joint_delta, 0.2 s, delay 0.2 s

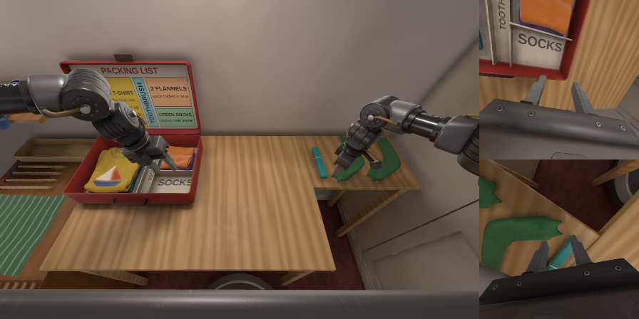R joints 79 43 -97 78 -73 -9 79, 564 -399 71, 5 -5 -100, -71 70 -7, 43. L joints 99 45 -108 115 -63 3 -21, 483 243 192, 4 -24 -97, -1 -97 24, 50. Torso joints 752. Base. Head 0 52. Camera 125 0 691, 62 0 -79, 0 -100 0

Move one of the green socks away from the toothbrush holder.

R468496495458536497475500 B500500500
